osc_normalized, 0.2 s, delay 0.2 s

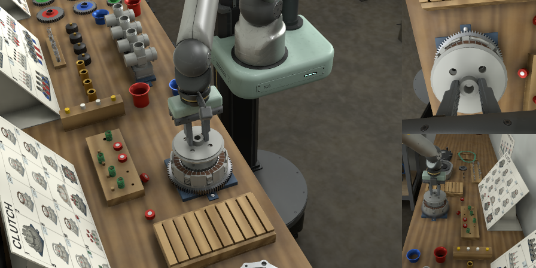R 374 -315 123, 0 0 -100, 0 -100 0, 27. Base. Camera 1284 -608 1024, -69 23 -68, 36 93 -5

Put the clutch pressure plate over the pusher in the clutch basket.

[-0.002, 0.004, -0.069, -0.001, -0.001, -0.014, 1.00, 0.000, 0.000, 0.000]
